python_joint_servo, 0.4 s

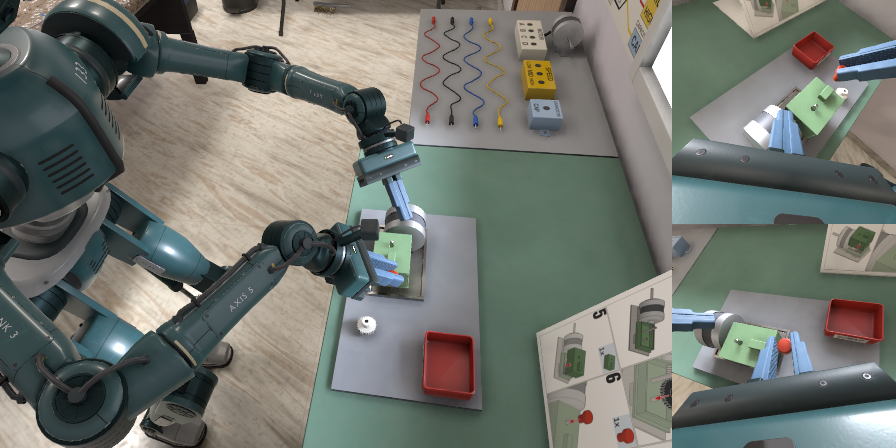R joints 73 30 -83 93 42 -53 -131, 609 -45 878, 67 32 -67, 43 -90 0, 19. L joints 56 33 -54 81 -104 54 -22, 618 95 871, 44 -60 -67, -82 -58 -1, 0. Torso joints 330. Base. Camera 635 -497 1531, -16 63 -76, 98 18 -5
right.servo_j([1.278, 0.526, -1.456, 1.628, 0.727, -0.922, -2.291])
right.gripper.move(0.019)
left.servo_j([0.981, 0.574, -0.936, 1.416, -1.818, 0.950, -0.391])
left.gripper.move(0.000)
torso.move(0.330)
base.move(0.000, 0.000, 0.000)

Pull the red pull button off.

right.servo_j([1.161, 0.553, -1.492, 1.545, 0.626, -0.782, -2.281])
right.gripper.move(0.000)
left.servo_j([0.974, 0.553, -0.955, 1.374, -1.824, 0.955, -0.403])
torso.move(0.329)
